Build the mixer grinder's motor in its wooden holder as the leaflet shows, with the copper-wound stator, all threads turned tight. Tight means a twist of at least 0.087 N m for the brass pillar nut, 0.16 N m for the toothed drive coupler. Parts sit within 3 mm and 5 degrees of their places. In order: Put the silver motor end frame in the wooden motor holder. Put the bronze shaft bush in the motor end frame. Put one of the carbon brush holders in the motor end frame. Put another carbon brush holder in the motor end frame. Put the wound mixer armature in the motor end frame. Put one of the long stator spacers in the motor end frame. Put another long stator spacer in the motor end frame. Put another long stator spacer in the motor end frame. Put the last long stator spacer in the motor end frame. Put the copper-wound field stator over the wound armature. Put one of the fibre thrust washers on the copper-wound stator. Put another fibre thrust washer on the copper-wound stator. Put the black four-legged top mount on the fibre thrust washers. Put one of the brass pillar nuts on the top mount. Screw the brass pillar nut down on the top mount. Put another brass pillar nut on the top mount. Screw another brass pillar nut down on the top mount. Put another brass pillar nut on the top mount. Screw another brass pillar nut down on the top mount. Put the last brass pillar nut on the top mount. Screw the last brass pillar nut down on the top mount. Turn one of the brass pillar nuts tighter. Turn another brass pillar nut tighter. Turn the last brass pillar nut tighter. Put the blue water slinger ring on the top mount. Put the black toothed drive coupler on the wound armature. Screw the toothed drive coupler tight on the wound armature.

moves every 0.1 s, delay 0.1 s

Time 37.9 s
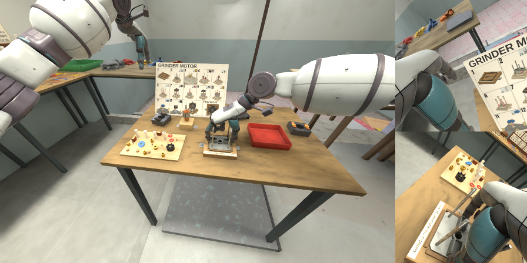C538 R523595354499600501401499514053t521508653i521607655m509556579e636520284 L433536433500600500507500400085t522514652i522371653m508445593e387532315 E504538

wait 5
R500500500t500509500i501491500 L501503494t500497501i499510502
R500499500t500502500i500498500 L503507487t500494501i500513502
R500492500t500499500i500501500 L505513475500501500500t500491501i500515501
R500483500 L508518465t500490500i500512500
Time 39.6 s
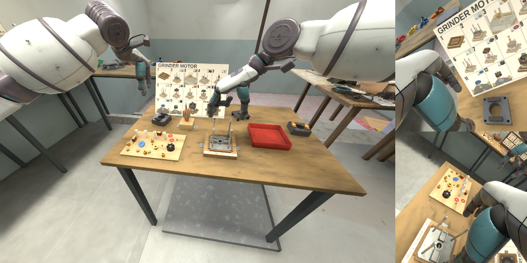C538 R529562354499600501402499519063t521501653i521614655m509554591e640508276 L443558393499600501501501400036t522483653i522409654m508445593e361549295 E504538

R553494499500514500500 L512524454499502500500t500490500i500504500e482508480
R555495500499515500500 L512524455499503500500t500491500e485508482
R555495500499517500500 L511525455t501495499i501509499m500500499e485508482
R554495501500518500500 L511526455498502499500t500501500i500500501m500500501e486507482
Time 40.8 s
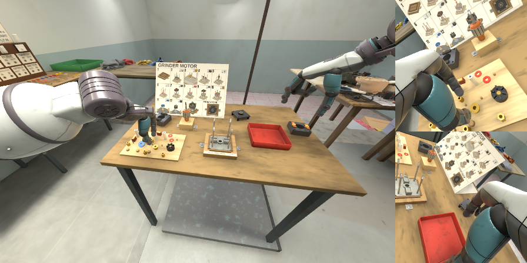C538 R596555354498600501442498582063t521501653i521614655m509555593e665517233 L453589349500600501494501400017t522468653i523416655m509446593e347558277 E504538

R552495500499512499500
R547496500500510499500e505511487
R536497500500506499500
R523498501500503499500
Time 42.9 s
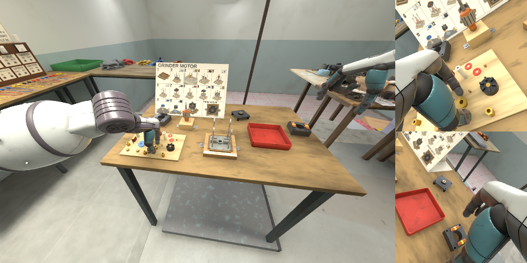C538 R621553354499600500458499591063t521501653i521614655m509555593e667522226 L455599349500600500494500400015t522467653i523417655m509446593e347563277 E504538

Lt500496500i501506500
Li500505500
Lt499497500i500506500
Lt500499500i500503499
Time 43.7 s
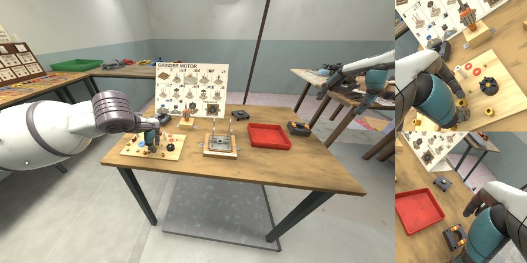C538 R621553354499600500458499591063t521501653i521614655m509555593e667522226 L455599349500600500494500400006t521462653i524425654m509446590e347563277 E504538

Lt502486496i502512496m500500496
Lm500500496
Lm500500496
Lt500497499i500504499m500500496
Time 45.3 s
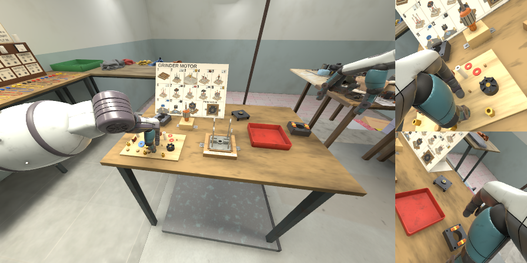C538 R621553354499600500458499591063t521501653i521614655m509555593e667522226 L455599349500600500494500400013t521465653i523418655m509446593e347563277 E504538

hold
hold
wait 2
L500498500499498500500
L500493500499493500500
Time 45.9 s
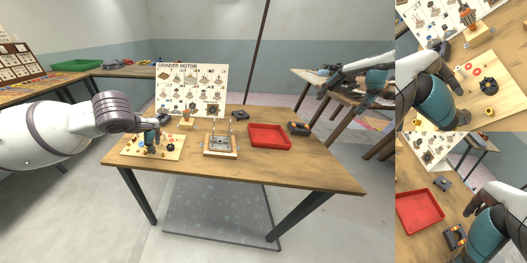C538 R621553354499600500458499591063t521501653i521614655m509555593e667522226 L455599349500600500495500400017t521469653i523415655m509446593e348563277 E504538

L499489500500485500500
L497488500500475500500e515498521
R500500500 L496489500500468500500e521500527
L495490500500465501500e525494531
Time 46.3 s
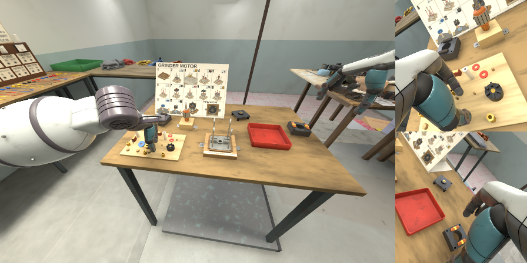C538 R621553354499600500458499591063t521501653i521614655m509555593e667521226 L454595348501600500522499402017t521469653i523415655m509446593e353563284 E504538

L495492500500468502500e520486528
L496493500500474502500e516478523
L497495499500478501500e512469518
L497496500499479501500e510457516
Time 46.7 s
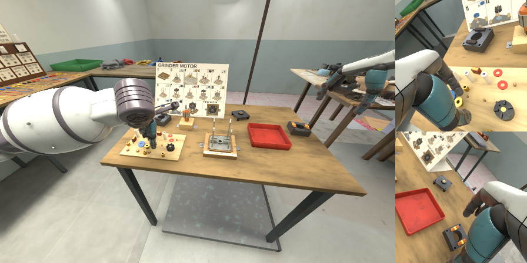C538 R621553354499600500458499591063t521501653i521614655m509555593e667521226 L452592348501600500560500420017t521469653i523415655m509446593e359554293 E504538

L496495500499478501500e511448515
L496495500499478501500e513446513
L496494500500477501500e513452511
L495493500500472500500e518450511
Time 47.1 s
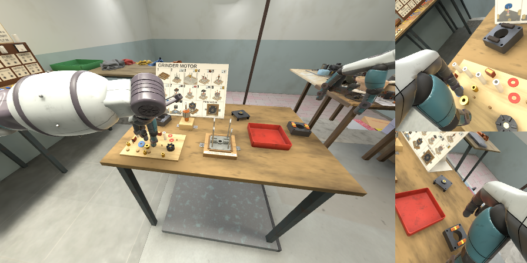C538 R621553354499600500458499591063t521501653i521614655m509555593e667522226 L450591348500600500582500443017t521469653i523415655m509446593e364533299 E504538

Re500501500 L493493499499468500500e520452510
L492492500499467500500e520459508
L492495499499469501500e516469506
L494500500499476501500e514477505
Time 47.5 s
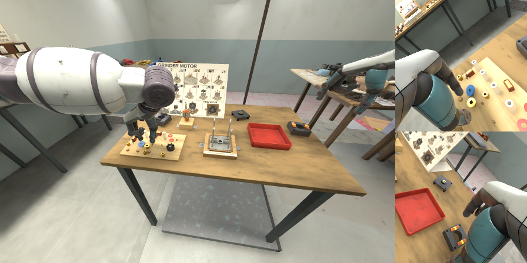C538 R621553354499600500458499591063t521501653i521614655m509555593e667521226 L447588348500600501599500485017t521469653i523415655m509446593e371516302 E504538

L497506500499483500500e512483504
L499506500499490500500e508490503
hold
hold
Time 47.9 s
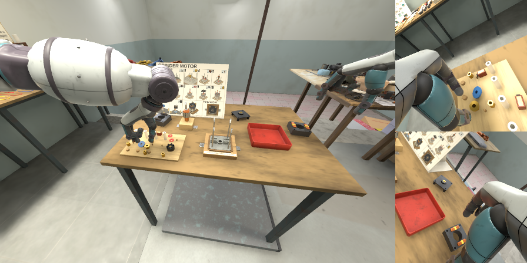C538 R621553354499600500458499591063t521501653i521614655m509555593e667521226 L446590348500600500600500508018t521469653i523415655m509446593e374512303 E504538

hold
L500506502500495500500t500499500i500501500e505495502
L500511504500491500500e510490504
L500512504500491500500e510491504
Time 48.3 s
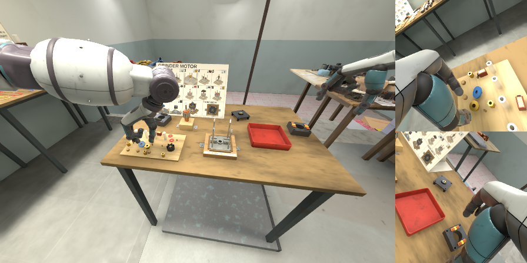C538 R621553354499600500458499591063t521501653i521614655m509555593e667522226 L446591348500600500599500512017t521468653i523416655m509446593e377510304 E504538

L500509503500492500500e509494504
L503510501499494500500e514484504
L507512501498496499500e532456503
L503509502499494500500e547430497
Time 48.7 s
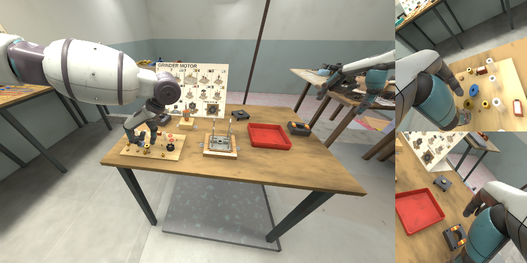C538 R621553354499600500458499591063t521501653i521614655m509555593e667521226 L447596349500600499597500523016t521468653i523416655m509446593e384500305 E504538

L496504503501494500500e538443493
L495504502i500501500e514479496
L496507500500499500500t500496500i501505500e499504502
L498505501t500495500i501506500
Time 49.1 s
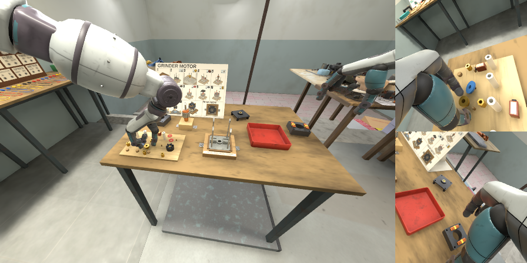C538 R621553354499600500458499591063t521501653i521614655m509555593e666522226 L445599350500600500596500529016t521468653i523417655m509446593e392487304 E504538

Lt500495500i501506500
Lt500495500i501506500
Lt500496500i501506500
Lt500499500i500502500
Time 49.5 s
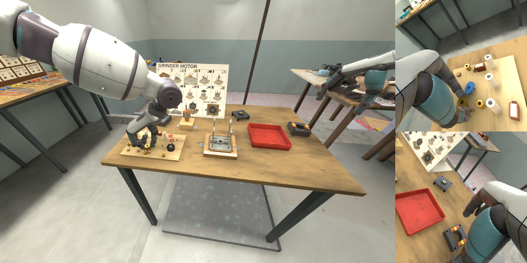C538 R621553354499600500458499591063t521501653i521614655m509555593e667522226 L445600350500600500596500529008t521462654i524422656m509446593e393488305 E504538

Lt501495498i501507497m500500499
Lt501489497i502512496m500501496
Lt501486496i502514495
Lm500500496
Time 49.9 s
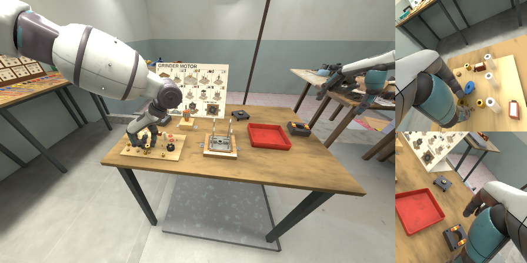C538 R621553354499600500458499591063t521501653i521614655m509555593e667522226 L446600350500600500596500529006t521462653i524425655m509446591e393488304 E504538

Lt502486496m500500496
Lm500500496
Lm500500496
hold
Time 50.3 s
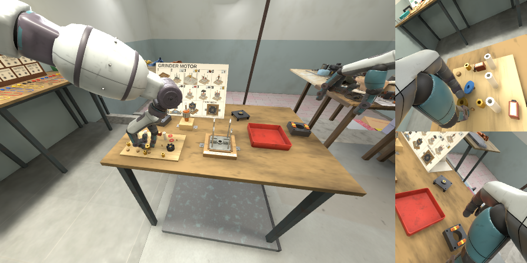C538 R621553354499600500458499591063t521501653i521614655m509555593e667522226 L446600350500600500596500529005t520461653i524425654m509446586e393488304 E504538

Lt503487496m500500496
L500496500e496503499
L499489500500501500500m500500496e488508497
L505479501500506500500e485511497
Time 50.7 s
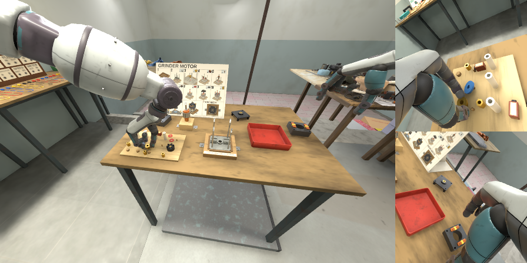C538 R621553354499600500458499591063t521501653i521614655m509555593e667522226 L446598350500600500596500529005t521461653i524425654m509446582e391489304 E504538

L514471502499513500500m500499498e489507498
L527470502498520500500
L540475503497526500500m500498499
L546481503497530500500
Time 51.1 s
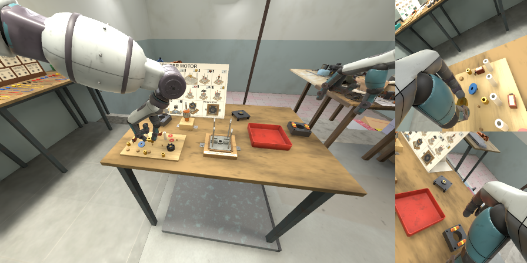C538 R621553354499600500458499591063t521501653i521614655m509555593e667522226 L454587351500600497600500507005t521461653i524425654m509445579e392489304 E504538

L545485503497531499500
L540486503496531498500e511501506
L537486503496531498500e505506506
L535487503497531497500
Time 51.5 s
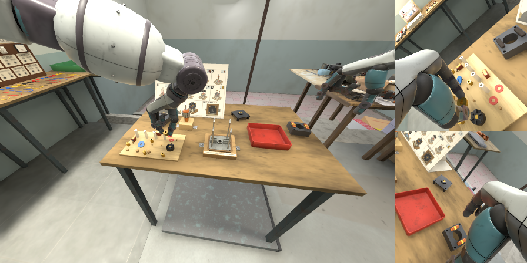C538 R621553354499600500458499591063t521501653i521614655m509555593e667521226 L472580352498600492593499463006t521461653i524425654m509444578e398488307 E504538

L536488503497531497500
L536487503496531496500
L536487503496531496500e496510504
L535487503496531495500e494517506
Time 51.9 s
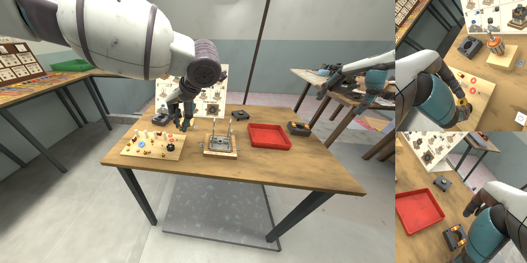C538 R621553354499600500458499591063t521501653i521614655m509555593e667521226 L487575353496599487567493426006t521461653i524425654m509444579e400490309 E504538

L535488503496531494500e495515505
L537487504496531494500e497518507
L540486504496531494500e498523510
L542485504496530494500
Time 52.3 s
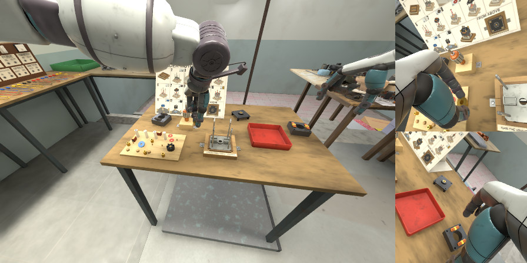C538 R621553354499600500458499591063t521501653i521614655m509555593e667521226 L503569353495598482527484405006t521461653i524425654m509444579e400497313 E504538

L544485504496528493500
L540492503496523494500
L532505503497517495500t504486497e511512509
L520522502498511496500e506516508
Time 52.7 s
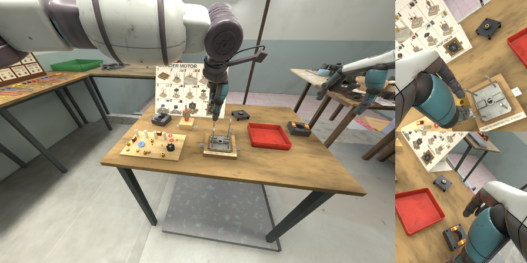C538 R621553354499600500458499591063t521501653i521614655m509555593e667522226 L520565354494597478489478403006t521461653i524425654m509444578e406502317 E504538

L508539501499506497500e501523508
L501549501500503498500e497525507
L499550501e499526507
L500541500e499519505
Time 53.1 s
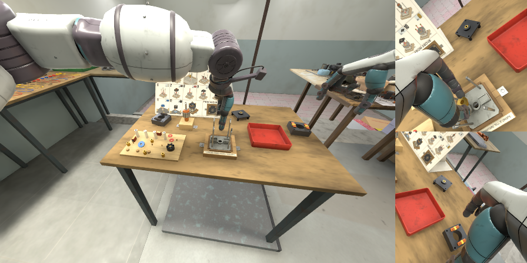C538 R621553354499600500458499591063t521501653i521614655m509555593e667522226 L523581355495597478480477405006t523461653i524425654m509444579e406512320 E504538

L500528499e500512503
L500514499e501508502
Le500505501
hold
